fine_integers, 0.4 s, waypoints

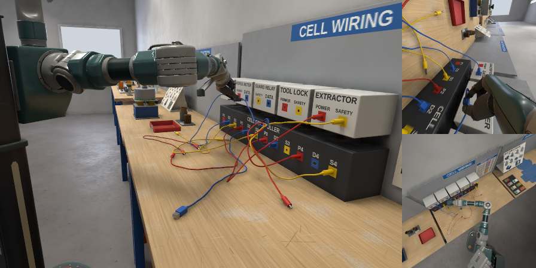R 561 -495 204, 56 -55 -62, 70 71 1, 4, tips 13 33 125, 17 58 127, 7 45 62, -10 43 56, -22 42 51. Base. Camera -490 -848 339, 87 42 -25, 44 -90 1
56089,-49540,20423,8688,20964,-4063,383,1331,3271,12510,1703,5771,12675,668,4537,6244,-1006,4347,5553,-2181,4158,5062,0,0,0

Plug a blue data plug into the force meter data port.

56841,-49929,20664,8951,20883,-3233,0,1615,5075,11968,1901,3991,12030,665,4543,6243,-1031,4298,5600,-2119,4091,5077,7,3,1
